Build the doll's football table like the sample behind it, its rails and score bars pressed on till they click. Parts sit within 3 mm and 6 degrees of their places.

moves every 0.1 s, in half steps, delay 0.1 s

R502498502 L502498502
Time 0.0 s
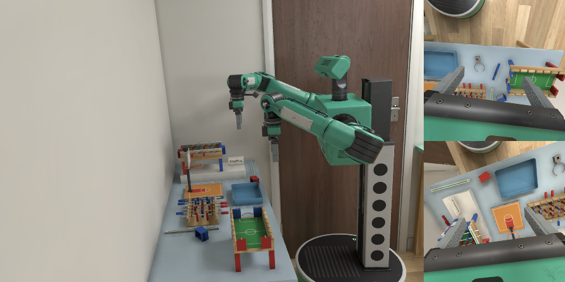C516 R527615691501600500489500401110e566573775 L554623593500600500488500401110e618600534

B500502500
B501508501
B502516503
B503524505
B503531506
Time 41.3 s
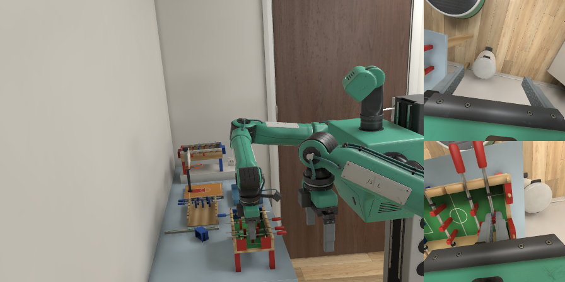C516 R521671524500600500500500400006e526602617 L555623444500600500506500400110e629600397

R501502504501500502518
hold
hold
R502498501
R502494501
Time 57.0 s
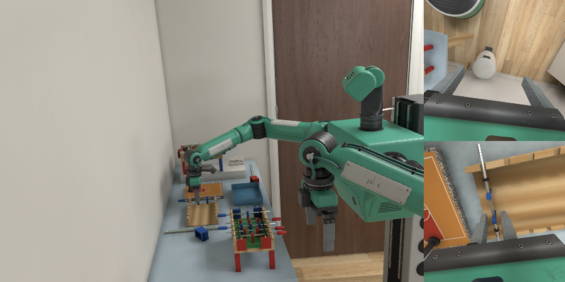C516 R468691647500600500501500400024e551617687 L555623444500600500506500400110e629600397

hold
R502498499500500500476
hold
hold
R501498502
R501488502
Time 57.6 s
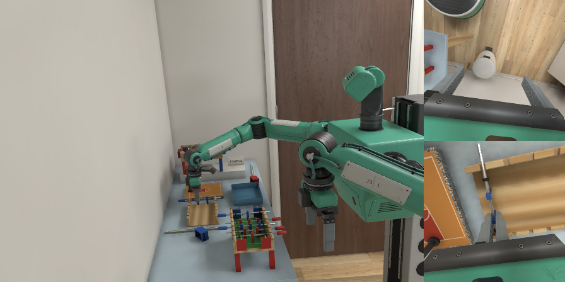C516 R468691646500600500501500400006e550617687 L555623444500600500506500400110e629600397

R502472501
R505448496
R509426489
R518420470
R532430445
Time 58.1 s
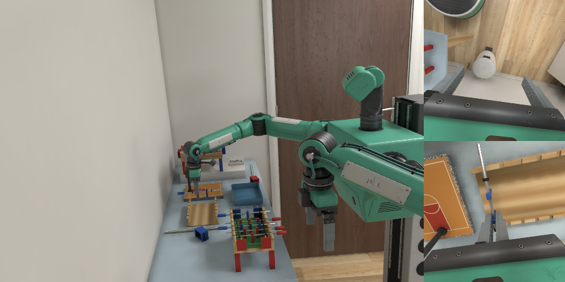C516 R469679645500600500501500400006e551613688 L555623444500600500506500400110e629600397

R544444421
R551458408500500500500e490478486
R555464401e486476481
R555466401e480476473
R554466399
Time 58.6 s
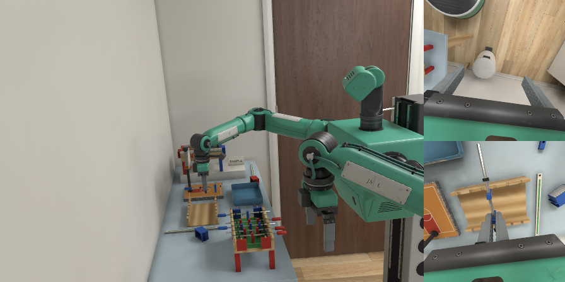C516 R481666622500600500501500400006e551606686 L555623444500600500506500400110e629600397

R555466401
R556464399
R554464399
R555466401
R555468401e469472442
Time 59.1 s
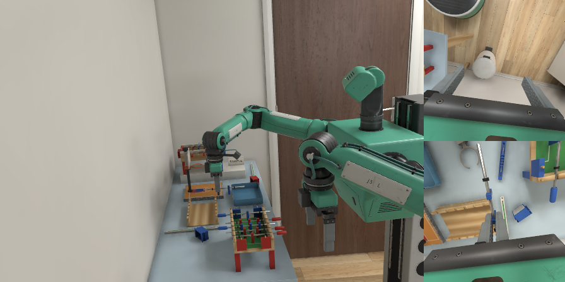C516 R496657594500600500501500400006e544600677 L555623444500600500506500400110e629600397

R555472401
R556480399
R555490401
R551500404
R544514421e476492432
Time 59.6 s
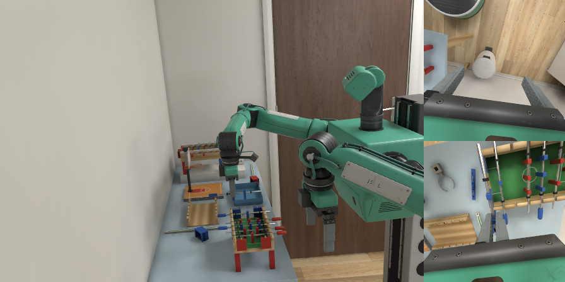C516 R510652567500600500501500400006e535595659 L555623444500600500506500400110e629600397

R533528447e482504453
R519534472
R508530491
R504522499
hold
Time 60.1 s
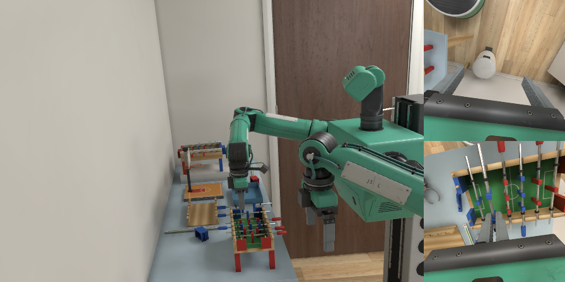C516 R516660556500600500501500400006e531596649 L555623444500600500506500400110e629600397

hold
hold
R501498504
hold
hold
R501500504
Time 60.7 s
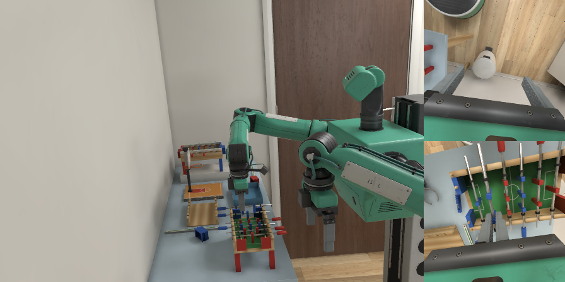C516 R516660556500600500501500400006e531597649 L555623444500600500506500400110e629600397

hold
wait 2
R501506502
R501516502
R501528502
R501536502
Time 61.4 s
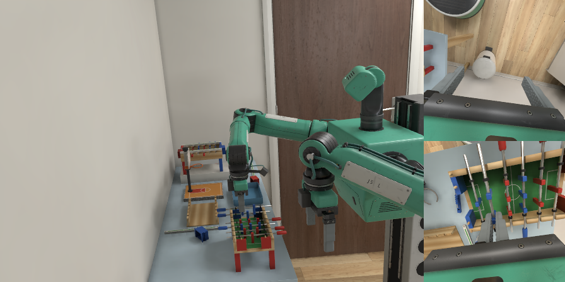C516 R516662556500600500501500400006e531598649 L555623444500600500506500400110e629600397

R501536502
R502528501
R502520501
R502512501
hold
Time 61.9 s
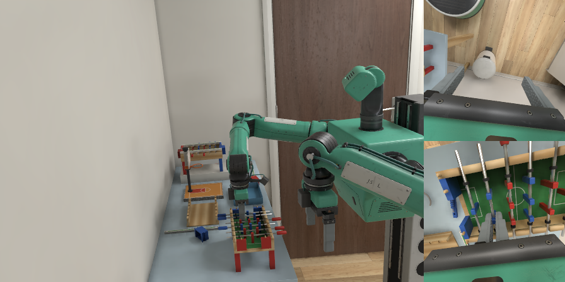C516 R516671556500600500501500400006e530603648 L555623444500600500506500400110e629600397

hold
hold
hold
R501500502500500500518
hold
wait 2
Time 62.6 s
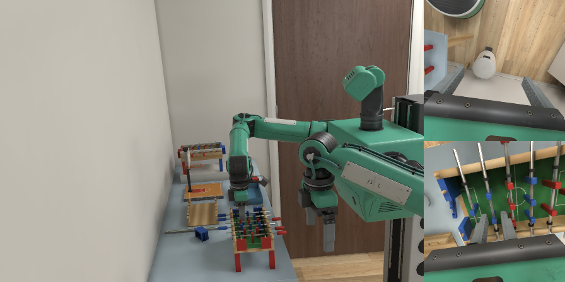C516 R515672556501600500501500400024e530603648 L555623444500600500506500400110e629600397

R503494503
R503486503
R502474501
R502462501
R502460501e504476499
R501468502
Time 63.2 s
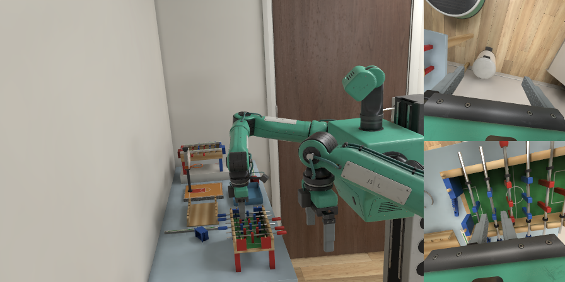C516 R516667556501600500501500400024e530601649 L555623444500600500506500400110e629600397

R501482502
R501492502
hold
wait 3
R504498501
hold
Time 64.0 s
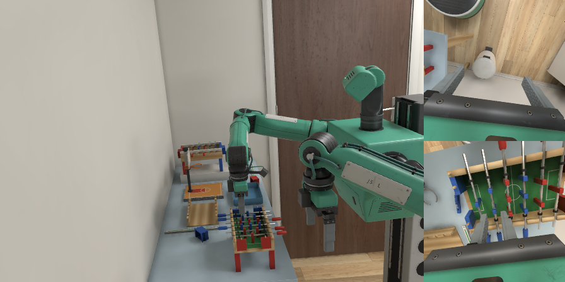C516 R515663556500600500501500400024e531598649 L555623444500600500506500400110e629600397

hold
hold
R493492506500506500519
R482486511500514500500
R462484521500530500500
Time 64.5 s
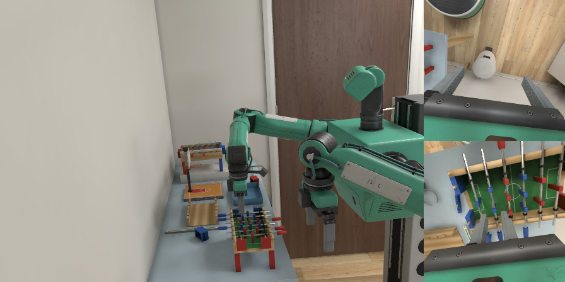C516 R515662557501600500497500400037e531598649 L555623444500600500506500400110e629600397

R442486531500546500500
R426492538498556501500
R419500542499562502500
R418516542501562502500e501504504
R424532539500560500500
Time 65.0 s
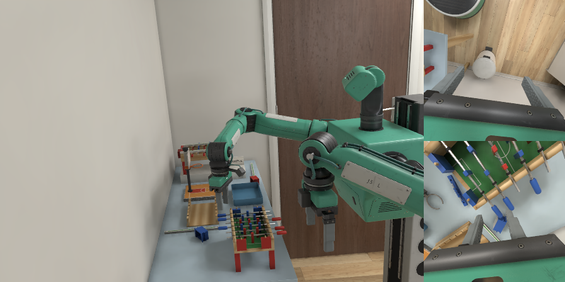C516 R496660566500600500452500412043e532597652 L555623444500600500506500400110e629600397

R429552537500556500500
R435568535501550502500
R444572529501542502500
R453568524501536502500
R470552517499524502500
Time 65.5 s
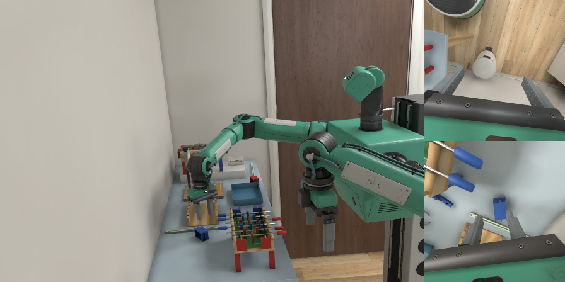C516 R478677574501600500417501444043e530605651 L555623444500600500506500400110e629600397

R486532510499512502500
R495514506500506500500
hold
hold
hold
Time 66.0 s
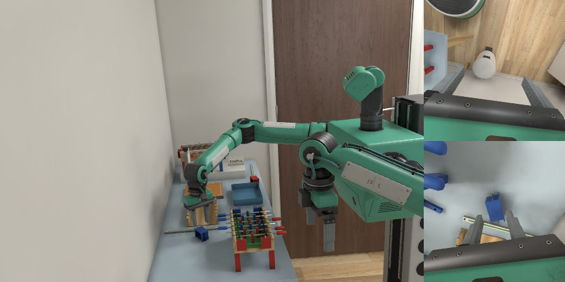C516 R475683576500600500412500452043e530609650 L555623444500600500506500400110e629600397

R501504504501498502500
R501512502
R501524502500496500500
R500532500498494501500
R501532502498494501500
R501528502500496500500
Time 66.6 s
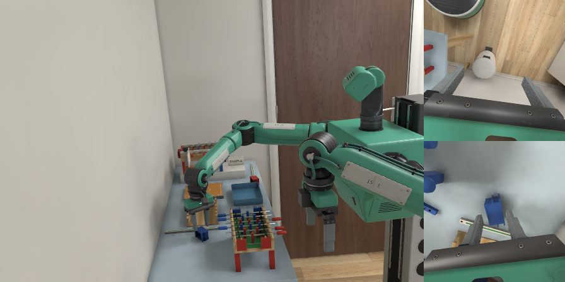C516 R475688576500600500414500449043e529612650 L555623444500600500506500400110e629600397

R501520502
R502510499
R502502501
hold
hold
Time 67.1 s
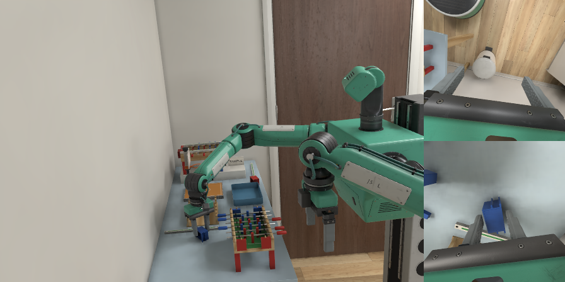C516 R474693576500600500415500448043e529615649 L555623444500600500506500400110e629600397

hold
R502498501500500500483
hold
hold
hold
R501488502
